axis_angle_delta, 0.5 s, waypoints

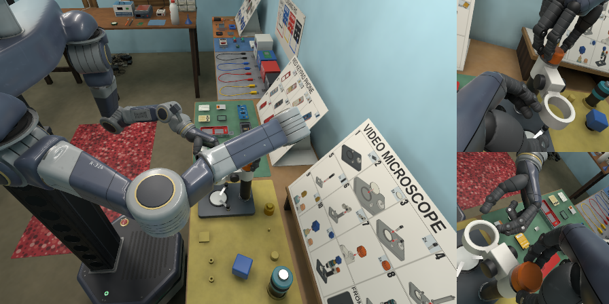R 552 -73 197, 0 0 -100, -46 89 0, 33, tips 14 20 124, 24 68 125, 6 69 125, -10 40 62, -21 39 56. L 439 -33 142, 9 -86 -50, -99 -11 0, 30, tips 15 -24 124, 24 -70 126, 6 -69 125, -10 -40 66, -22 -39 60. Base. Camera 461 -567 739, 5 70 -71, 100 -6 1

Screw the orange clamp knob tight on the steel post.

right position: 0.0 -0.1 0.0; rotation: 0.00 0.00 -1.00 54.5; gripper: 1.8; thumb: 0.2 1.8 -0.4; index: -0.2 -0.9 -0.2; middle: 0.0 -1.0 -0.3; ring: 0.0 0.1 -0.5; little: 0.0 0.1 -0.3
left position: 0.0 0.0 0.0; gripper: 3.0; thumb: 0.0 0.0 0.0; middle: 0.0 0.0 0.0; ring: 0.0 0.0 0.0; little: 0.0 0.0 0.0
base: 0.0 0.0 0.0
